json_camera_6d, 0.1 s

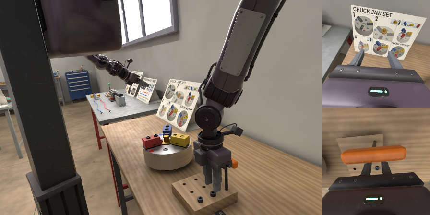R 149 220 580, 10 96 25, 41 19 -89, 28. L -105 -142 1243, 75 37 55, 53 17 -83, 70. Base. Camera 1232, -10 -96 -26
{"right": {"position": [0.149, 0.220, 0.580], "rotation": [0.906, -0.197, 0.374, 0.409, 0.189, -0.893], "gripper": 0.028}, "left": {"position": [-0.105, -0.142, 1.243], "rotation": [0.398, -0.915, 0.067, 0.526, 0.167, -0.834], "gripper": 0.070}, "base": [0.000, 0.000, 0.000]}

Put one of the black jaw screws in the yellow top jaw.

{"right": {"position": [0.150, 0.235, 0.584], "rotation": [0.907, -0.194, 0.374, 0.410, 0.201, -0.890], "gripper": 0.028}, "left": {"position": [-0.105, -0.142, 1.243], "rotation": [0.398, -0.915, 0.067, 0.526, 0.167, -0.834], "gripper": 0.070}, "base": [0.000, 0.000, 0.000]}
